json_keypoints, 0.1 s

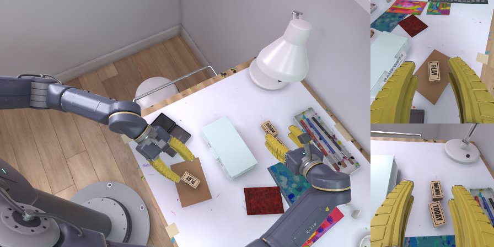R 632 -523 861, 53 67 -52, 79 -61 2, 66. L 362 -315 870, -1 -81 -59, -100 2 0, 57. Camera 188 -435 1681, 35 22 -91, 54 -84 0
{"right": {"points": [568.2, -603.0, 923.0, 598.4, -496.3, 860.3, 665.9, -549.0, 861.7]}, "left": {"points": [364.1, -218.0, 940.4, 324.0, -314.5, 870.0, 400.9, -316.0, 870.2]}}

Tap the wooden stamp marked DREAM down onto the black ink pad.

{"right": {"points": [607.9, -591.1, 913.2, 628.6, -486.6, 843.6, 698.7, -534.5, 844.3]}, "left": {"points": [364.3, -217.8, 940.4, 324.3, -314.3, 870.1, 400.5, -315.9, 870.2]}}
